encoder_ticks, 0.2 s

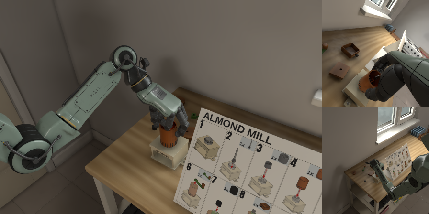R joints 17 19 97 -35 -100 58, 572 -267 143, -1 0 -100, 4 -100 0, 60, tips 21 16 149, 32 94 150, 8 95 150, -13 51 67. Torso joints 752. Camera 25 -589 727, 66 42 -62, 49 -87 -6
2244,2265,3157,1647,906,2713,60,21,16,149,32,94,150,8,95,150,-13,51,67,752

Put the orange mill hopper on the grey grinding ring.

2282,2212,3233,1751,1013,2499,60,20,16,149,31,96,150,8,95,150,-13,49,73,752
